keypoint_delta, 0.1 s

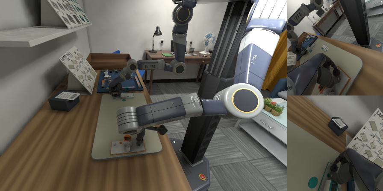R -169 464 783, 0 100 0, -100 0 -9, 13, tips 14 28 124, 15 66 125, 7 44 63, -10 41 56, -22 42 51. L 11 464 399, 1 100 0, -22 0 -97, 12, tips 15 -29 124, 16 -67 125, 7 -45 63, -10 -42 56, -22 -42 50. Base. Camera 1298, 3 51 86, 100 -5 0

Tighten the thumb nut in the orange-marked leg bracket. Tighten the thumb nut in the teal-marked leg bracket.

R500500499505500502496500501t500497500i500502500m500500500r500500500l501499501 L500501500499499496501499504t500502500i500499500m500500500r500500500l500500500 B500500500
